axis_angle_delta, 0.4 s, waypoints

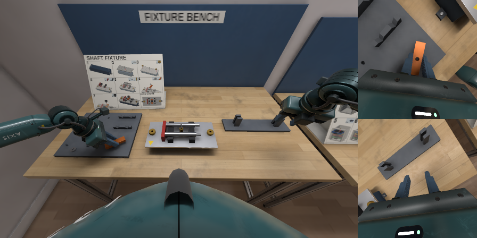R 431 -398 152, 37 -17 -91, -40 -92 1, 38. L 423 284 28, 20 -33 -92, -86 -51 0, 23. Base. Head 0 46. Camera 110 0 491, 70 0 -72, 0 -100 0

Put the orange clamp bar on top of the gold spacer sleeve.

right position: 0.0 0.0 0.0
left position: 1.2 -11.2 11.4; rotation: 0.00 0.00 1.00 22.0; gripper: 0.0
base: 0.0 0.0 0.0
head: 0.1 -0.1
